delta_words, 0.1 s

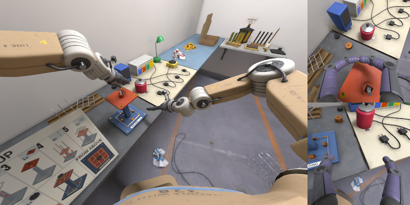R 27 476 445, -45 61 65, 82 0 57, 126, tips 0 -72 146, 0 71 147. L -180 331 472, 3 73 68, 99 5 -10, 0, tips 0 8 129, 0 -7 130. Base. Camera 557, 0 72 69, 100 0 0

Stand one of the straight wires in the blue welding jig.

R right 0 tipaway 0 open 1t500499500i500500500 L right 1 down 15 tipaway 0t500496498i500508495 B500500500
